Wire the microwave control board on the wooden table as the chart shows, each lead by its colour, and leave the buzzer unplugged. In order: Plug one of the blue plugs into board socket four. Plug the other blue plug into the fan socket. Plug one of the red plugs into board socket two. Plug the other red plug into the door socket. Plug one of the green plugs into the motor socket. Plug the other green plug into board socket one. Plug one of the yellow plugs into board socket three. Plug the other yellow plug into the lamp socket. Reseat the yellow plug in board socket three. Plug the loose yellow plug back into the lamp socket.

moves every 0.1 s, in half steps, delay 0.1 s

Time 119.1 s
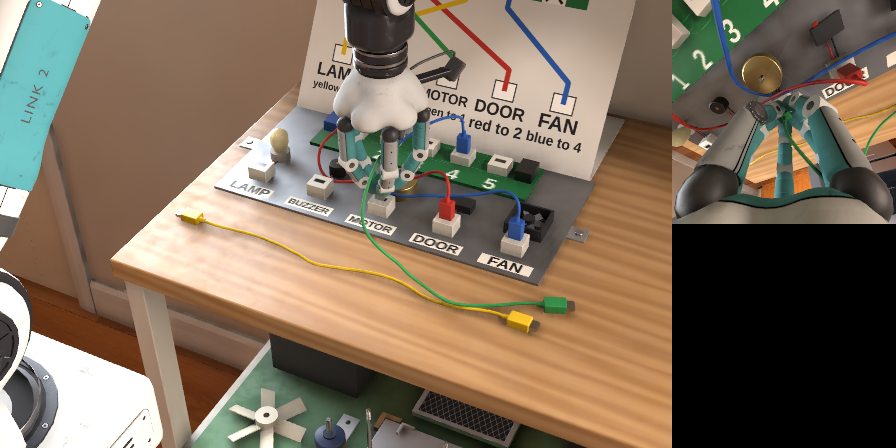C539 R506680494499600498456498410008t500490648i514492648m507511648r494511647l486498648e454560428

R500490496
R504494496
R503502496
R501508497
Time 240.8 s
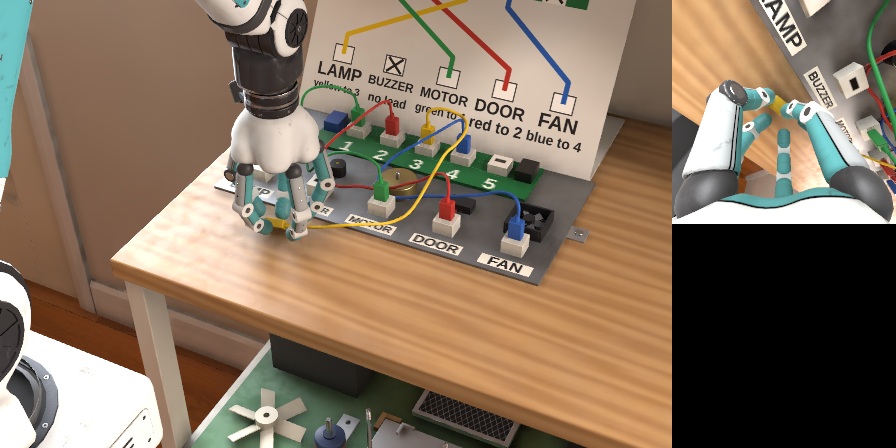C539 R475686487499600500589501454044t500470647i506498646m515521647r480527647l477493647e441552423

R496500484
R498500487
R499500489
hold
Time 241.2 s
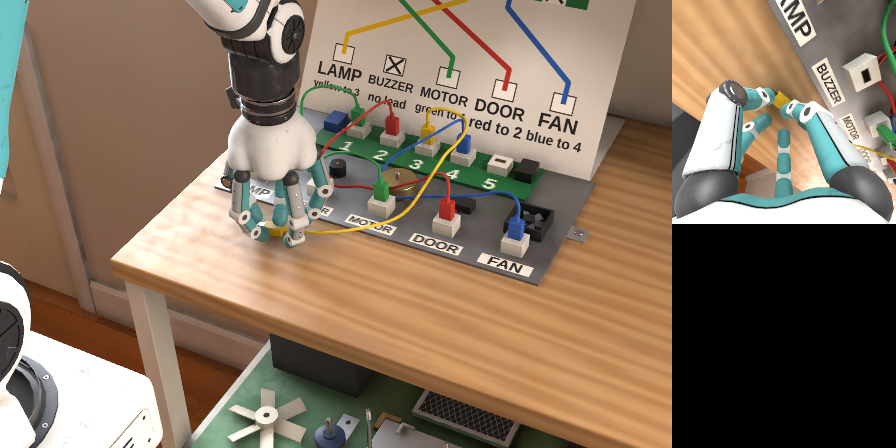C539 R475687484499600500589501454044t500470647i506498645m515521647r480527647l477493647e441551422

R500498496
hold
hold
R497498499497504486500
R496498500493508472500
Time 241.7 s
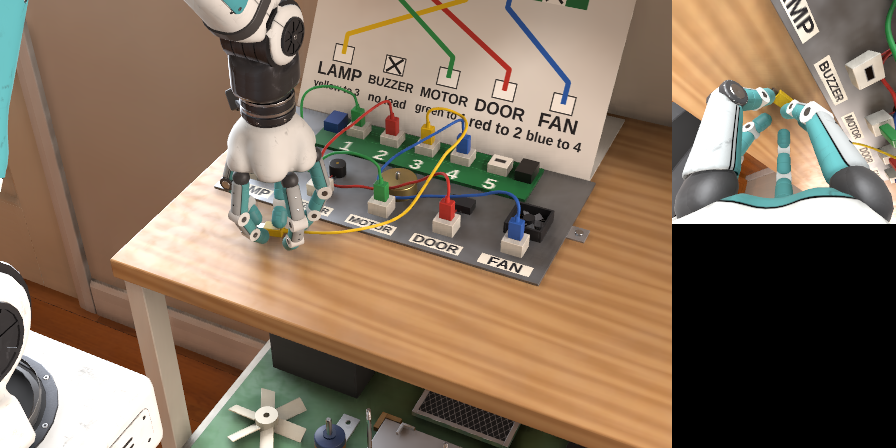C539 R475687483499600500589501454044t500470647i506498645m515521647r480527647l477493647e441551421

R494496501493504468500
R493494499494498470500
R494494501494494474500
R496494502495492476500
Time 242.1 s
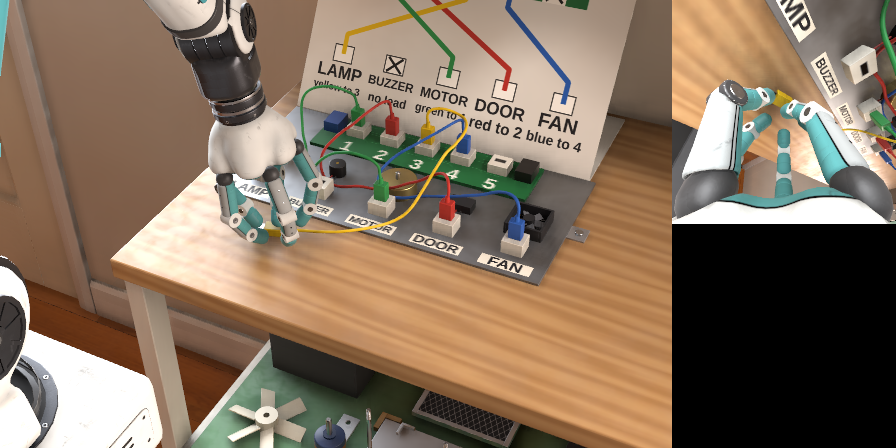C539 R474686484521598495585480452044t500470647i506498645m515521647r480527647l477493647e435550422

R499496498496496484500
hold
hold
hold
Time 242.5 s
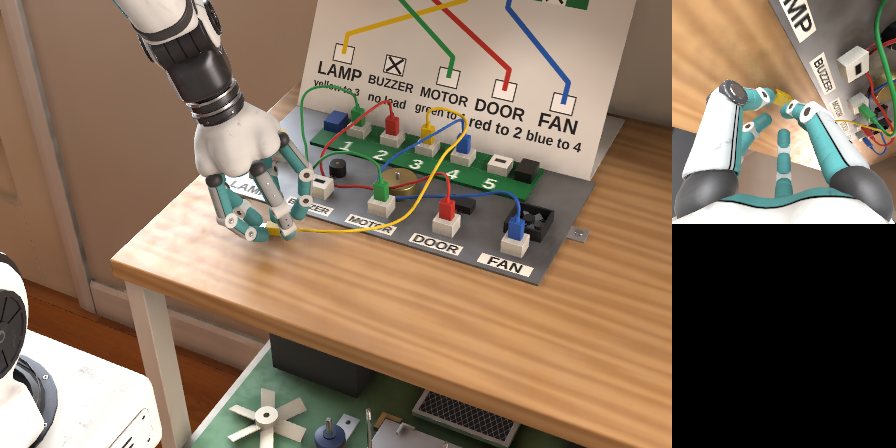C539 R474685484532594493584468455044t500470647i506498645m515521647r480527647l477493647e432550424

hold
hold
Ri504499501r503497501l504501500
hold
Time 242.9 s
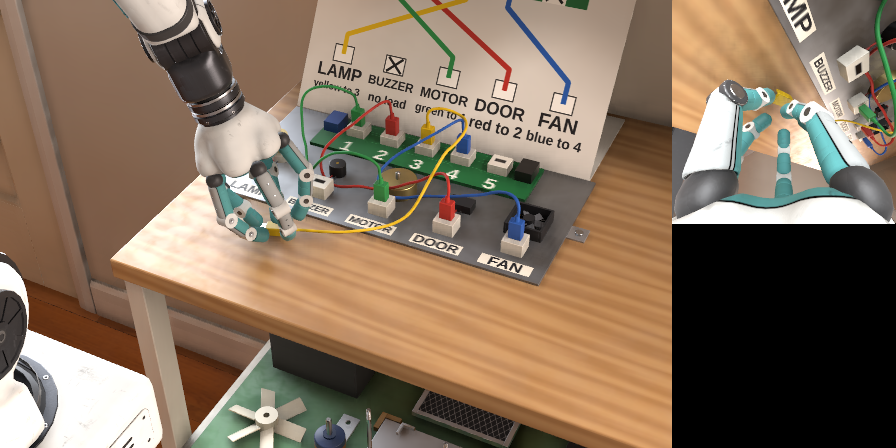C539 R474685484532594493584468455044t500470647i506498645m515521647r480527647l477493647e432550424

Rr503496501
Ri504499500r503495499
Ri504499500r503495499
Ri504498500r503496499
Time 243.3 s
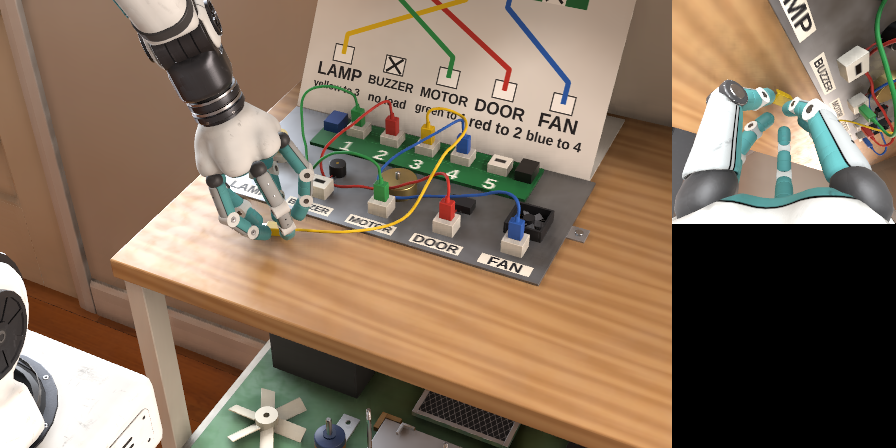C539 R474686484532594493584468455041t500470647i510497646m515521647r483524648l480494647e432550424

Ri504498500
Ri504498500
Ri504499500
Ri505499501
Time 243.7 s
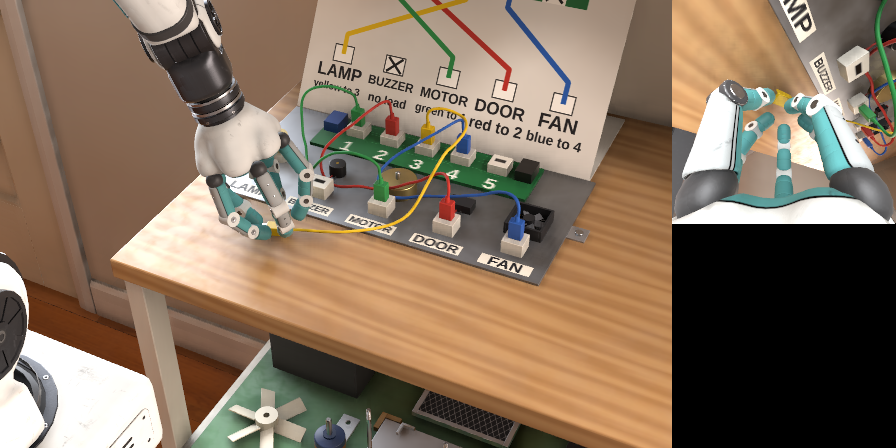C539 R474686484532594493584468455038t500470647i514495646m515521647r486520647l481494647e432550424

hold
hold
R503500501502486504500
R506500504503472510500
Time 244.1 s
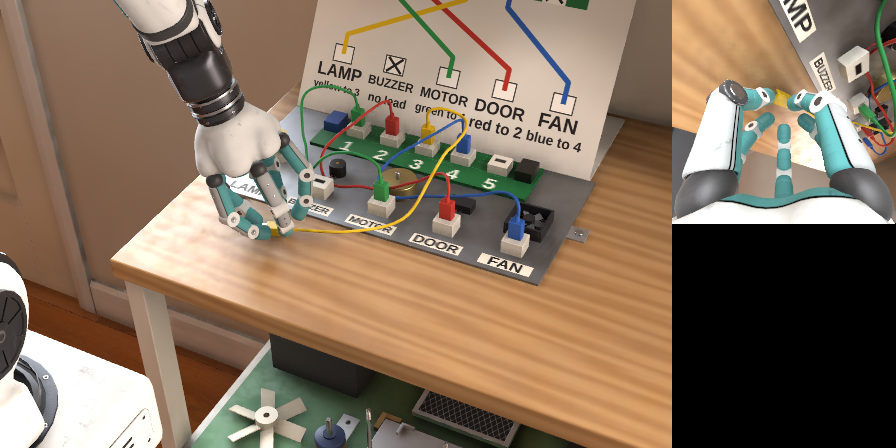C539 R474686484532594493584468455038t500470647i519494647m515521647r486520647l481494647e432550424

R508500503503470514500
R508502503502474517500
R507504501498478519500
R507506501499484521500
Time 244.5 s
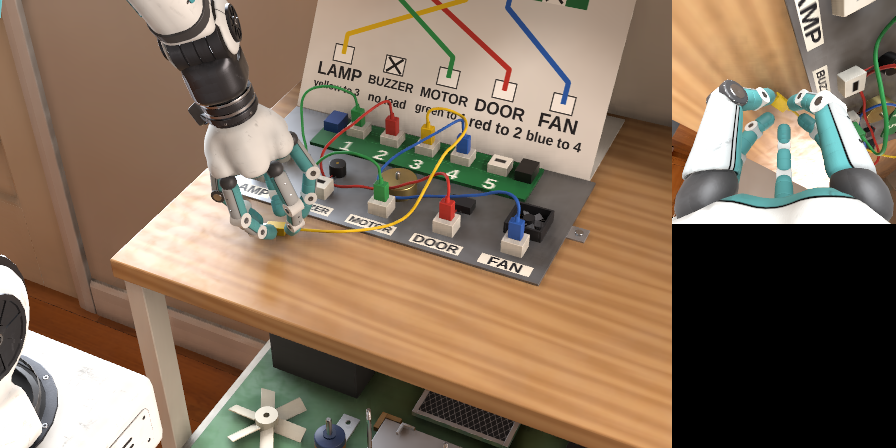C539 R475686485523597500594478473038t500470647i519494647m515521647r486520647l481494647e435550422

R507506501500490522500
R508504498499494521500
R505504497498498519500
R504504498499500516500
